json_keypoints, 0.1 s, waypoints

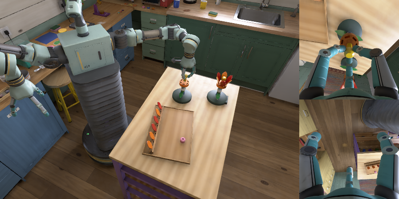R 377 -351 347, 0 0 -100, 0 100 0, 142, tips 0 -82 147, 71 41 147, -71 41 147. L 405 505 202, 1 -1 -100, -100 4 -1, 22, tips 0 19 146, 15 -9 147, -17 -9 147. Base. Camera 1126 -170 991, -60 34 -73, 49 87 0
{"right": {"points": [377.3, -351.6, 466.7, 377.1, -432.5, 346.6, 377.3, -270.4, 346.7], "thumb": [0.0, -81.8, 146.7], "index": [70.7, 40.8, 146.7], "middle": [-70.7, 40.8, 146.7]}, "left": {"points": [403.4, 506.4, 321.8, 383.9, 506.2, 201.5, 425.3, 504.4, 202.0], "thumb": [0.0, 18.8, 145.9], "index": [15.4, -9.1, 146.8], "middle": [-17.2, -9.4, 146.5]}, "base": [0.0, 0.0, 0.000]}

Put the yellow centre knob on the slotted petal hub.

{"right": {"points": [376.5, -351.1, 466.3, 376.4, -432.0, 346.1, 376.7, -269.9, 346.4]}, "left": {"points": [403.4, 506.4, 317.8, 391.0, 505.9, 197.6, 418.2, 504.7, 197.9], "thumb": [0.0, 9.2, 141.8], "index": [1.3, -2.8, 140.3], "middle": [-2.7, -1.7, 139.6]}, "base": [-0.1, 0.0, 0.000]}
